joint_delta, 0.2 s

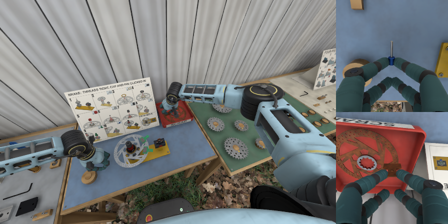R joints 82 28 -102 77 -111 56 137, 613 -117 854, 38 8 -92, -19 98 1, 11, tips 19 -14 131, 19 14 131, -19 11 130, -19 -12 130. L joints 93 63 -124 120 -106 62 -22, 372 250 813, 0 0 -100, 11 -99 0, 5, tips 19 10 131, 19 -11 132, -19 -5 130, -19 5 130. Torso joints 703. Base. Camera 131 -16 1400, 64 -14 -76, -21 -98 0

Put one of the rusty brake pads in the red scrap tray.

R463483490451465447495497t500501500i500499500m500501501r500499500 L500501500500500500499495t500485493i500526486m500519489r500482489 B500500500
